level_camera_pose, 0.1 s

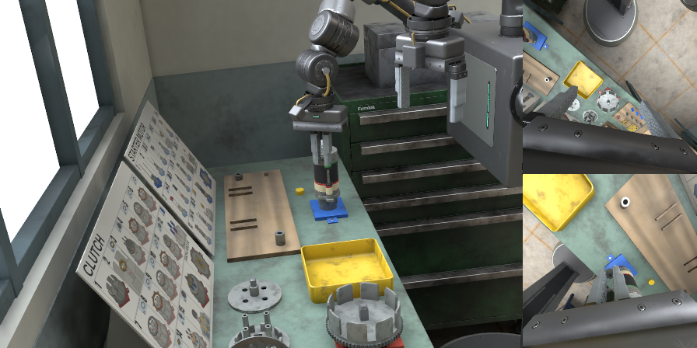R 85 516 1288, -1 100 0, -91 0 41, 12. L 254 330 1013, 0 100 0, 53 0 -85, 110. Base. Camera 1490, -4 39 92, 99 10 0
R521629572499600500409500541012 L563582503500600500553500415110 B500500500

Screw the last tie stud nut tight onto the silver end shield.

R522624579500600500400500504000
